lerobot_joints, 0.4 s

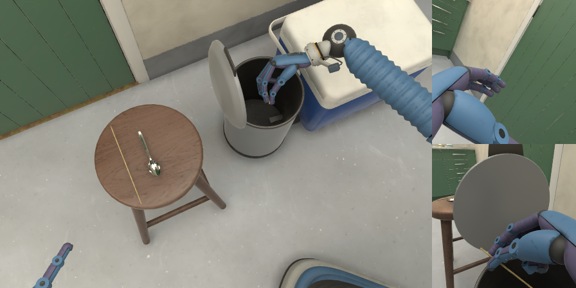R joints -2 25 29 86 92 -69 -29, 524 -554 440, 13 75 -65, 98 -1 19, 1, tips 15 33 144, 24 49 143, 6 50 142, -9 33 67. L joints 30 17 -26 104 19 -37 85, 825 8 733, 40 -87 -29, -91 -40 -3, 116, tips 15 27 139, 23 -111 142, 6 -111 142, -11 -111 137. Torso joints 233. Camera 512 -94 1395, 11 -28 -95, -94 -35 0
{"right_j1.pos": -2.3, "right_j2.pos": 25.0, "right_j3.pos": 28.6, "right_j4.pos": 85.5, "right_j5.pos": 92.3, "right_j6.pos": -69.4, "right_j7.pos": -29.2, "right_grip.pos": 1, "right_thumb_x.pos": 15.0, "right_thumb_y.pos": 32.9, "right_thumb_z.pos": 143.7, "right_index_x.pos": 24.2, "right_index_y.pos": 48.7, "right_index_z.pos": 142.5, "right_middle_x.pos": 6.2, "right_middle_y.pos": 49.9, "right_middle_z.pos": 142.0, "right_ring_x.pos": -8.8, "right_ring_y.pos": 32.5, "right_ring_z.pos": 66.7, "left_j1.pos": 30.3, "left_j2.pos": 16.9, "left_j3.pos": -26.4, "left_j4.pos": 103.8, "left_j5.pos": 19.3, "left_j6.pos": -36.9, "left_j7.pos": 85.3, "left_grip.pos": 100, "left_thumb_x.pos": 15.1, "left_thumb_y.pos": 26.8, "left_thumb_z.pos": 138.8, "left_index_x.pos": 23.1, "left_index_y.pos": -110.9, "left_index_z.pos": 142.2, "left_middle_x.pos": 6.0, "left_middle_y.pos": -110.8, "left_middle_z.pos": 142.1, "left_ring_x.pos": -10.6, "left_ring_y.pos": -111.5, "left_ring_z.pos": 137.5, "t1.pos": 232.7}

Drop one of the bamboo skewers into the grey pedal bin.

{"right_j1.pos": 0.4, "right_j2.pos": 23.9, "right_j3.pos": 28.0, "right_j4.pos": 78.0, "right_j5.pos": 93.2, "right_j6.pos": -68.8, "right_j7.pos": -33.2, "right_grip.pos": 0, "right_thumb_x.pos": 15.4, "right_thumb_y.pos": 35.1, "right_thumb_z.pos": 143.7, "right_index_x.pos": 23.8, "right_index_y.pos": 47.3, "right_index_z.pos": 141.9, "right_middle_x.pos": 6.1, "right_middle_y.pos": 48.8, "right_middle_z.pos": 141.4, "right_ring_x.pos": -8.8, "right_ring_y.pos": 32.6, "right_ring_z.pos": 66.6, "left_j1.pos": 30.3, "left_j2.pos": 16.9, "left_j3.pos": -26.4, "left_j4.pos": 103.9, "left_j5.pos": 19.3, "left_j6.pos": -36.9, "left_j7.pos": 85.3, "left_grip.pos": 100, "left_thumb_x.pos": 15.1, "left_thumb_y.pos": 26.8, "left_thumb_z.pos": 138.8, "left_index_x.pos": 23.1, "left_index_y.pos": -110.9, "left_index_z.pos": 142.2, "left_middle_x.pos": 6.0, "left_middle_y.pos": -110.8, "left_middle_z.pos": 142.1, "left_ring_x.pos": -10.6, "left_ring_y.pos": -111.5, "left_ring_z.pos": 137.5, "t1.pos": 232.8}
